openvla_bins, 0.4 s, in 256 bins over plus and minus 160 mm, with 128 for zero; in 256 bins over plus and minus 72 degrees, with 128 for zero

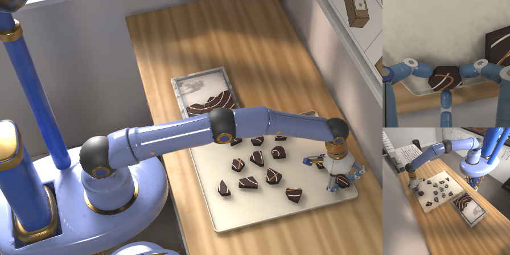R 459 161 1870, 24 60 76, 53 -74 42, 44, tips 0 -30 133, 26 15 133, -26 15 132. Base. Camera 2428, -8 -63 -77

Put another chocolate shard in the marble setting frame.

128 128 128 128 128 128 60 128 133 128 124 126 128 131 127 128 128 128 128
